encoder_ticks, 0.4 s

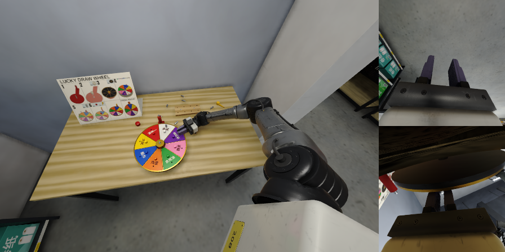R joints 27 63 -65 79 2 54 -132, 469 -354 75, 42 90 -9, -90 43 0, 12. L joints 80 74 -98 131 76 -79 -1, 360 330 187, 0 0 -100, -86 -51 0, 34. Torso joints 420. Base. Head -56 57. Camera 199 -59 737, 31 -46 -83, -83 -56 0
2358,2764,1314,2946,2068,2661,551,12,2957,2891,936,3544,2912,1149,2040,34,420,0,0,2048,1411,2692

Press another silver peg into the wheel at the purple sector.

2407,2720,1310,2858,2036,2697,597,0,2957,2891,935,3544,2912,1149,2040,34,420,0,0,2048,1411,2692
